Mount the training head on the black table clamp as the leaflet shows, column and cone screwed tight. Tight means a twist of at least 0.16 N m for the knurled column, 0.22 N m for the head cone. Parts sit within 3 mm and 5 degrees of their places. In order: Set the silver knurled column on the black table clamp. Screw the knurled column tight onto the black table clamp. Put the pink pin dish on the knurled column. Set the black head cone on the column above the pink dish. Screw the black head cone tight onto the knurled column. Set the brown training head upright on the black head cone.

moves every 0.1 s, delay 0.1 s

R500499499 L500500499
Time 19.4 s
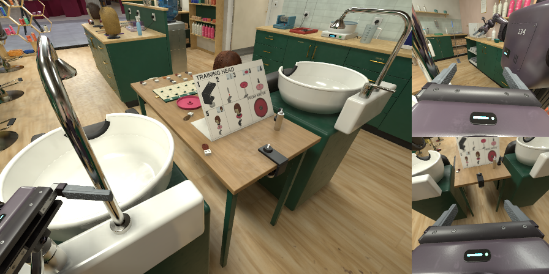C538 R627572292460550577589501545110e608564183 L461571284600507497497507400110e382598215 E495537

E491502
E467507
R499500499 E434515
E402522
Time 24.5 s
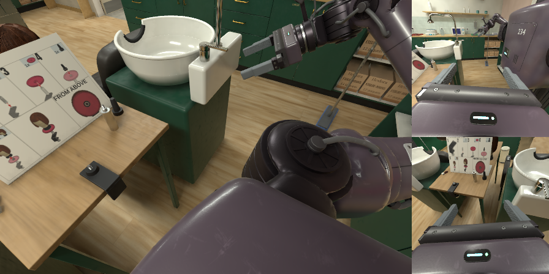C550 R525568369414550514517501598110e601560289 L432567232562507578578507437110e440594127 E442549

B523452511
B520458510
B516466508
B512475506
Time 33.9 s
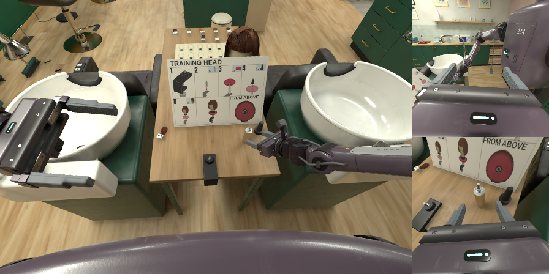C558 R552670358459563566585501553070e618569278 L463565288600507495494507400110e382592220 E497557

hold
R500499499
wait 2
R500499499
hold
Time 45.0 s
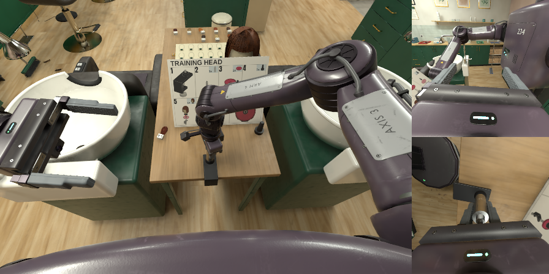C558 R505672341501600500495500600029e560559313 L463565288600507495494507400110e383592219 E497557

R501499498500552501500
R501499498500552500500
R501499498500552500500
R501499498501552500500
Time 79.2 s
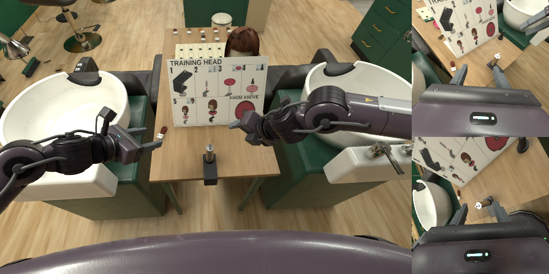C558 R528633340463578550585550483059e621554277 L461626330549563560578499438059e384596228 E497557

R500502503513483491500 L499507503499497502500
R499501501510487494500
R499499500510486494500
R500497498512482492500 L500499498
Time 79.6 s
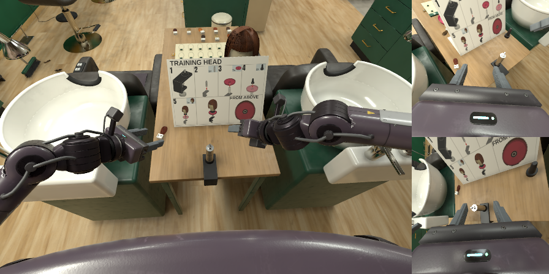C558 R528634341460574554591540513059e622555275 L461628332546564561580500440059e385598229 E497557

R501492493515477489500
R501489489519473487500
R501488488519474487500
R501490488517478489500
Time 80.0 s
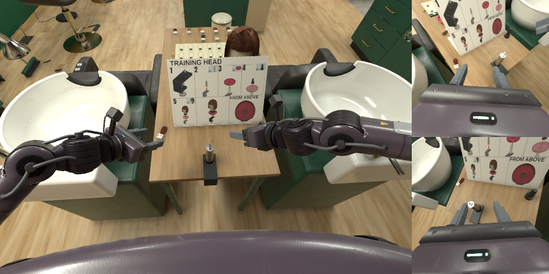C558 R528630337452568556583515553059e626555267 L461628331546564561580500440059e385598229 E497557

R500493490513484492500
R500496493508490495500
hold
R500499499501499499500
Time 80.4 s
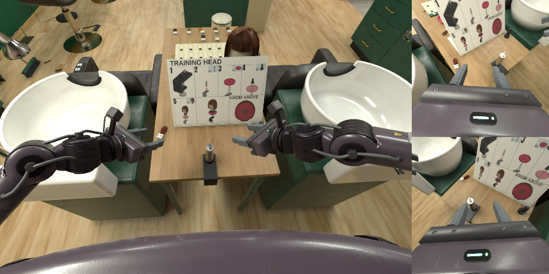C558 R528628335448564556574500567059e628555262 L461628332546564561580500440059e385598229 E497557

hold
hold
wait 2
R499500498 L500499498
hold
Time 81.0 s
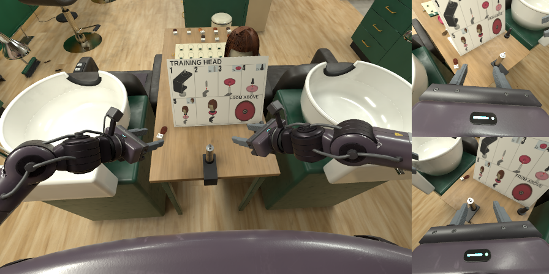C558 R528628335448564556574500567059e628555263 L461628331546564561580500440059e385598229 E497557

L499499498
hold
hold
hold
E508497
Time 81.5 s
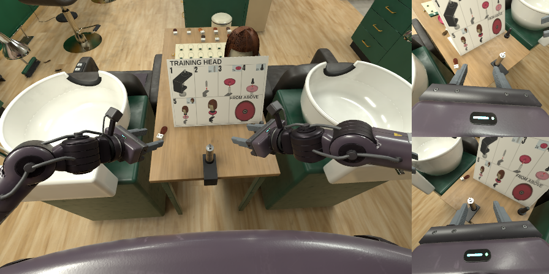C558 R528628335449565556574500567059e628555262 L461628331546564561580500440059e385597229 E497557

E528489
E559477
E592464
E620453
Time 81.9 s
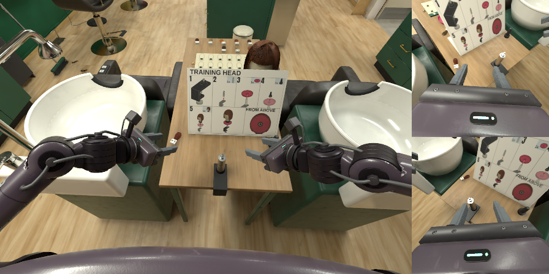C553 R549630325461565566586500551059e631556234 L482629336558564550565500424059e387599252 E509552

E637445
E642443
E634446
E614455
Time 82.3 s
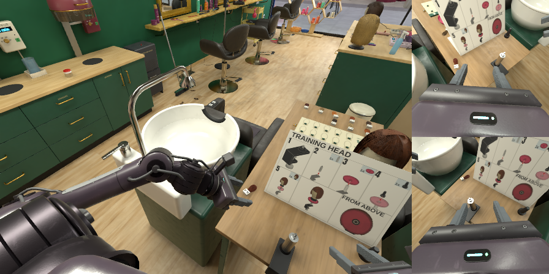C539 R594634279505565576600500493059e610561158 L545634326576564509511500401059e418604310 E543538

E584467
E549481
hold
hold
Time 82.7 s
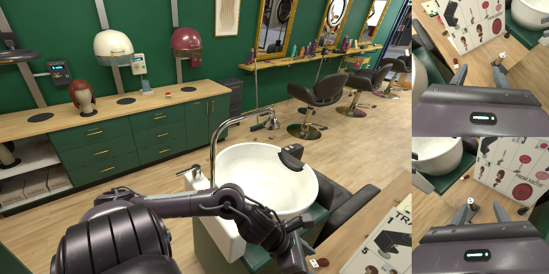C533 R605637250527565572594500465059e586564129 L571637308575564487483500402059e445606330 E560532

hold
hold
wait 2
B500501500
B498506503
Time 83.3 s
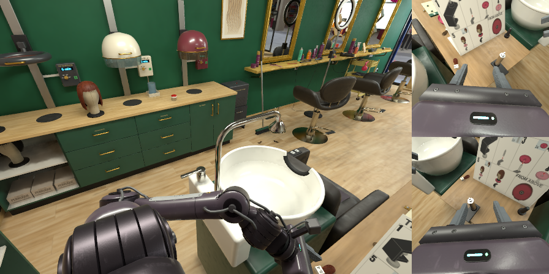C533 R605637249527564571593500464059e585564128 L572637308575564486482500402059e446606330 E560532

B495514508
B491524513
B488534518
B485542522
